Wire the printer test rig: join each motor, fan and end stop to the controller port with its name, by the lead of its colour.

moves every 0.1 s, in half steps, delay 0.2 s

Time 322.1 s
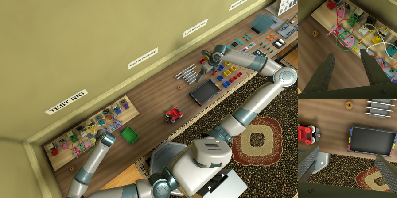C566 R598739400500600500581500559128e670668356 L400766285443582504506500600058e406712204

hold
hold
hold
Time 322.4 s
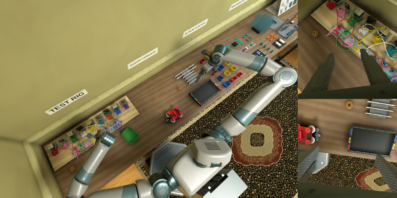C566 R598739400500600500581500559128e670668356 L400766285443582504506500600058e406712204

done
